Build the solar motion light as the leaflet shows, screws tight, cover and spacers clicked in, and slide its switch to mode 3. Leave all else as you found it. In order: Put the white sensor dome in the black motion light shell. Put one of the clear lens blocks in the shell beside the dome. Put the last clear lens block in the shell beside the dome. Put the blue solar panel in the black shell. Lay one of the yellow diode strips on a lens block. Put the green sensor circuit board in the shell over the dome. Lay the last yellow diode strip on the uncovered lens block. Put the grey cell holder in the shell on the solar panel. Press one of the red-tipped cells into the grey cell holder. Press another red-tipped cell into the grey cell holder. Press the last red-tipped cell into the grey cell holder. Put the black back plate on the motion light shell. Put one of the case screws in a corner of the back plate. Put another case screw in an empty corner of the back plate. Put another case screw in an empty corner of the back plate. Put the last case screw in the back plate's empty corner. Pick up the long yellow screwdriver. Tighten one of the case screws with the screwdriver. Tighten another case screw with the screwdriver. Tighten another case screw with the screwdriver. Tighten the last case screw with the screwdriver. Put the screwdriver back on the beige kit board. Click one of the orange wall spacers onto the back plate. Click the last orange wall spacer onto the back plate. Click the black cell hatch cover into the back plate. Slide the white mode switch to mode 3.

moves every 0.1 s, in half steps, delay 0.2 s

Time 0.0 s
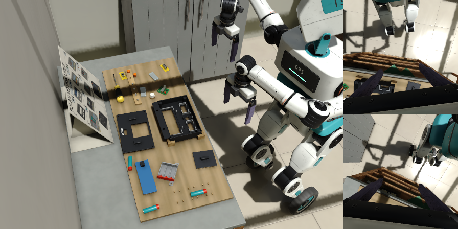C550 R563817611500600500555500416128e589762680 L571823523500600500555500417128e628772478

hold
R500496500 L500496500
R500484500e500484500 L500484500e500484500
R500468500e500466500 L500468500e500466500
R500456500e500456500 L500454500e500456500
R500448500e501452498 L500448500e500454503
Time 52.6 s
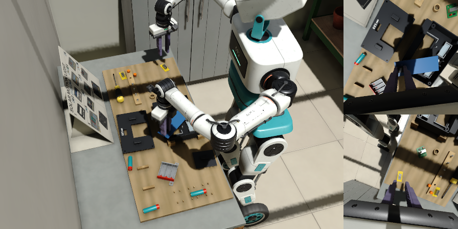C550 R492832627500600500414500449030e539768686 L496838510500600500554500584019e545771452

L523500529500438500500
L523500529500438500500
L523504529500440500500e491496511
L518516525501450498500e492500509
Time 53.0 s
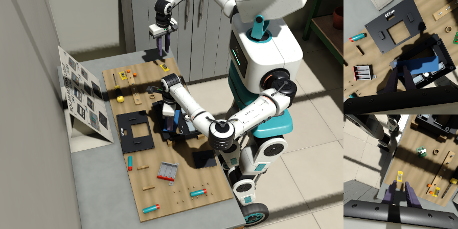C550 R492832627500600500414500449030e539768686 L501838516500600500509500600019e544771453

L513528519501464498500
L508538509500478500500
L502542504
L500532503500498500500
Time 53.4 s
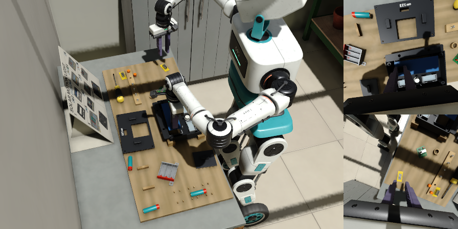C550 R492832627500600500414500449030e539768686 L505843521500600500475500597019e542772455

L500518500
L500508500
hold
hold
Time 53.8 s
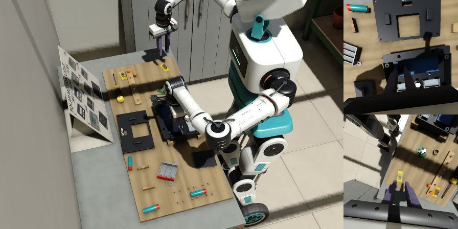C550 R492832627500600500414500449030e539768686 L505849522500600500473500596019e542775456

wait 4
L501502498500500503500
L501504498501500508500
L501506498
L500506500500500503500
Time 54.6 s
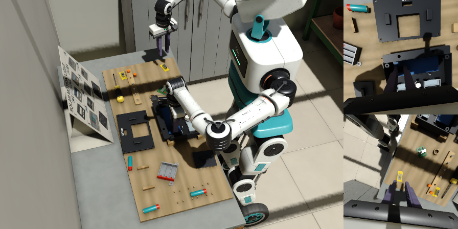C550 R492832627500600500414500449030e539768686 L505849521498600500473499596019e542775456

L500506500
L501504498
hold
L503500500497500500500
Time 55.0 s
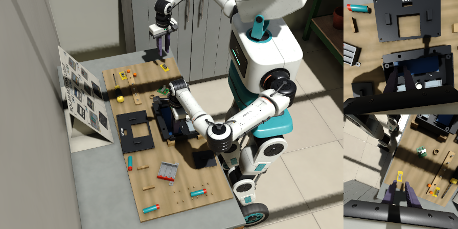C550 R492832627500600500414500449030e539768686 L505851521496600500473499596019e543776455

L503500500497500497500
L500502500499500494500
L500504500501500493500
L500506500502500494500
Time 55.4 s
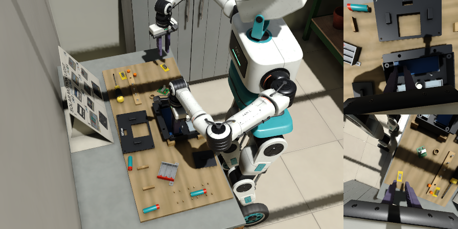C550 R492832627500600500414500449030e539768686 L506851521497600499473500596019e542776455

L497506500
hold
hold
hold
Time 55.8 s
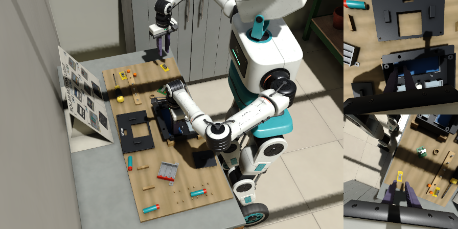C550 R492832627500600500414500449030e539768686 L505852521501600500473500596019e542777456

L500500500500500500510
L500500500500500500506
hold
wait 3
L501496498
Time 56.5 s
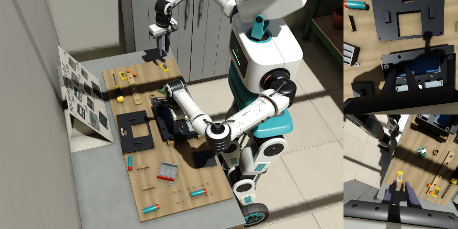C550 R492832627500600500414500449030e539768686 L505852521500600500473500596025e542777456

L501484496
L500462482500504500500
L499438457500510500500
L501432433500514500500
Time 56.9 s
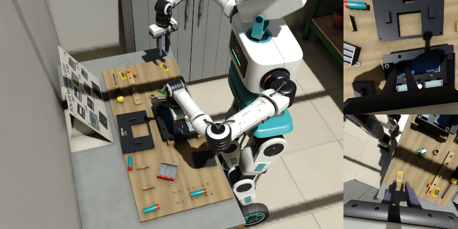C550 R492832627500600500414500449030e539768686 L506851521500600500473500596025e542776455

L500446412500518500500
R500502500 L499464398498522499500
R500504500 L498478395498522499500
R503522500 L498486395500522500500
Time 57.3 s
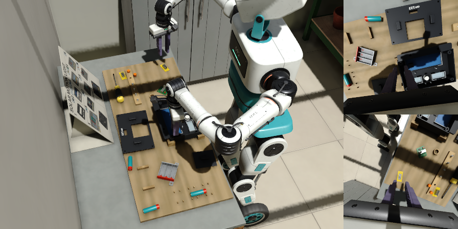C550 R492832627500600500414500449030e539768686 L506838507500600500483500599025e550770446

R504550501 L498488395500522500500
R506570502 L500488393500522500500
R506576502 L498488395500522500500e553492471
R503560500 L497490397497522500500e545492477
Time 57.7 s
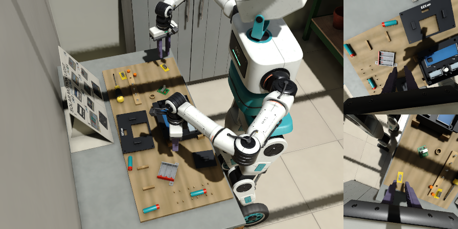C550 R493838627500600500414500449030e540769686 L505833483500600501500499600025e564769436

R500534500 L497494399497522500500e538498482
R500512500 L499498413500518500500e531498487
Re502498501 L501502436500514500500e519502492
L499504463
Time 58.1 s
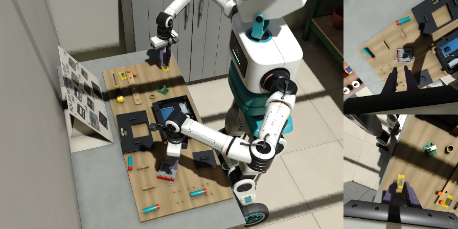C550 R493850628500600500414500449030e539772686 L505831460500600500517500599025e574768430

L500504484497504500500
R500502500
L500500500
hold
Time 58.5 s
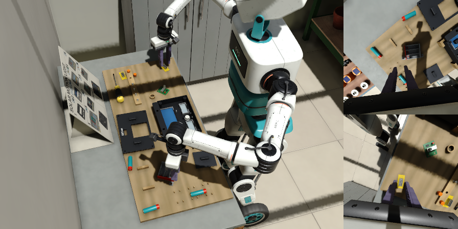C550 R494851628500600500414500449030e540772686 L505832451500600500524500597025e577769429

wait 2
R500502500500498500500
R500510500
R499516502
R499518502
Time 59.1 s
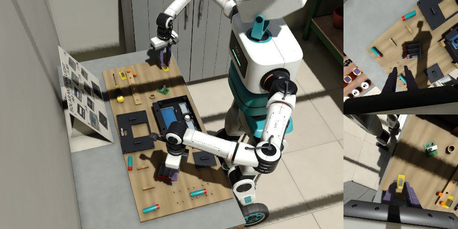C550 R493851628500600500415500448030e540772686 L505832451500600500524500597025e577769429

R500518500
R500514500
R500508500
hold
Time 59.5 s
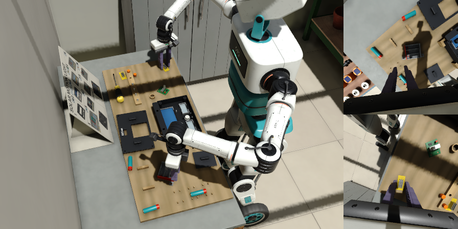C550 R493855628500600500415500448030e539773686 L505832451500600500524500597025e577769429

hold
R500500500500500500479
hold
hold
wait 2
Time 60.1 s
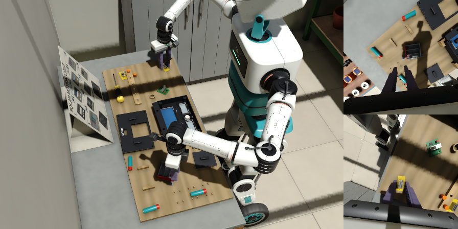C550 R493856628500600500415500448030e539773686 L505832451500600500524500597025e577769429

hold
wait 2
R500490500
R501474496
R507448479500502500500
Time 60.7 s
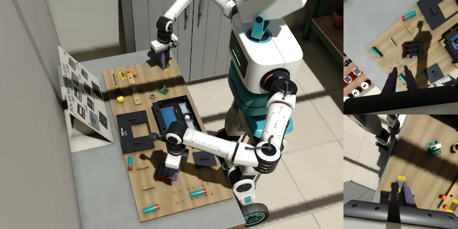C550 R493856628500600500415500448013e539773686 L505832451500600500524500597025e577769429

R512430458
R519436433500504500500
R528452412500508500500
R532476402501508498500e437482451
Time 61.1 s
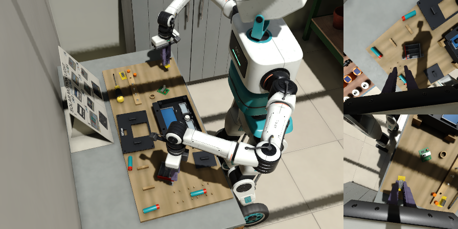C550 R495843621499600500414499449013e537771685 L505832451500600500524500597025e577769429

R529492399498508499500
R530500398498508499500
R530502398498508499500
R530500398497508500500
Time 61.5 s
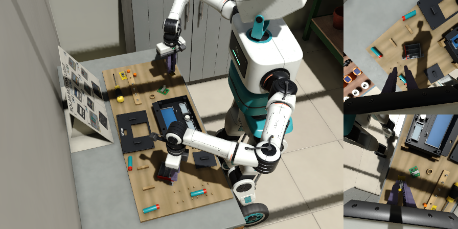C550 R502839599500600500411500455013e524767673 L505832451500600500524500597025e577769429

R530500398497508500500e447492407
R531500399500508500500
R531500399500508500500 L500502500
R530500398497508500500
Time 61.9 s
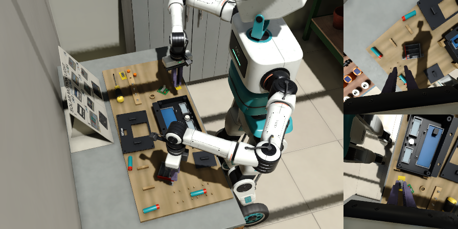C550 R509839577500600501408500460013e511767654 L505832451500600500524500597025e577768429

R530500398497506500500
R530500400497506500500
R530502400497508500500
R530512400500508500500
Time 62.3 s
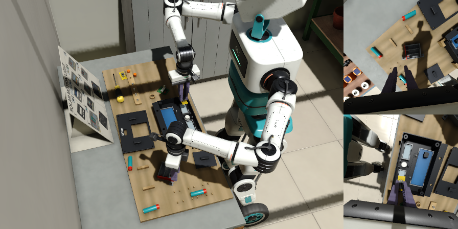C550 R516839554500600501406500466013e503767630 L505832451500600500524500597025e577768429

R528522406500508500500
R521532427497506500500
R514538449
R506530474497502500500
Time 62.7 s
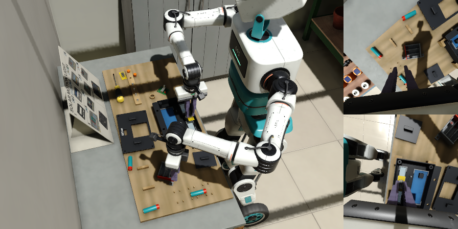C550 R523842533500600501404501471013e504769607 L505832451500600500524500597025e577768429

R502516491
R498506499
R500502500
hold
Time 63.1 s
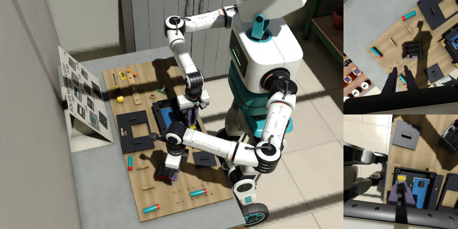C550 R524848528500600500404500473013e505772600 L505832451500600500524500597025e577768429

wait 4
R499502502501500506500e501488493
R497504503501498514500
R497504500501498514500
R497506500
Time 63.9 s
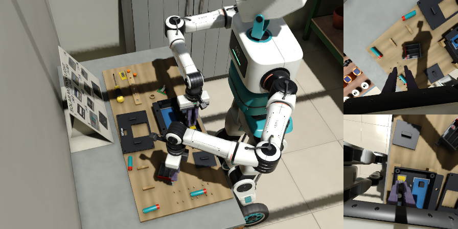C550 R524848528498600500404498473013e505771600 L505832451500600500524500597025e577768429

R500506500502500501500
R500502497
R501500498497500500500
R503502500493500499500
